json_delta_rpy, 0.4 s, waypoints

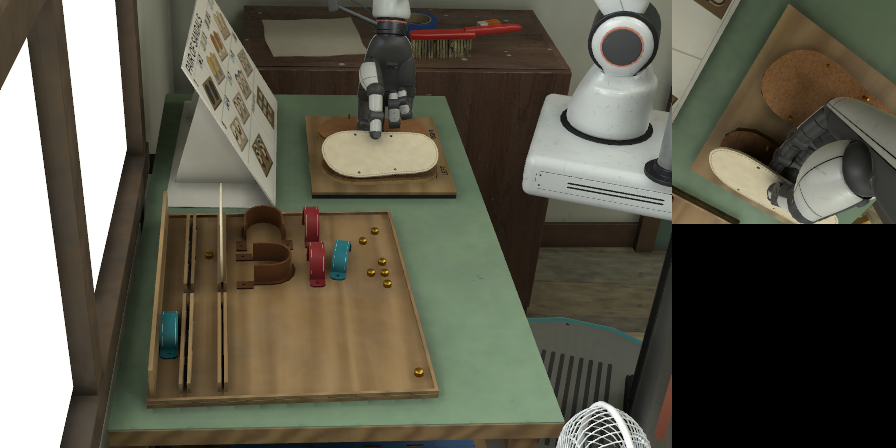R 467 162 70, -26 86 -45, 17 -41 -89, 3, tips 21 53 176, 34 78 178, 9 78 178, -15 61 79, -31 60 72. Base. Camera 86 1765 923, 23 -81 -54, -96 -29 4

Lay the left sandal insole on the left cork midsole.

{"arm": {"position": {"x": -0.3, "y": 0.2, "z": 0.9}, "grip": 0.10, "thumb": {"thumb_x": 0.0, "thumb_y": -5.1, "thumb_z": 0.0}, "index": {"index_x": 0.0, "index_y": 5.6, "index_z": 0.0}, "middle": {"middle_x": 0.0, "middle_y": 6.5, "middle_z": 0.1}, "ring": {"ring_x": 0.1, "ring_y": -3.2, "ring_z": 7.6}, "little": {"little_x": 1.2, "little_y": -4.1, "little_z": 7.5}}, "base": {"forward": -0.2, "left": -0.2, "turn_left": 0.0}}
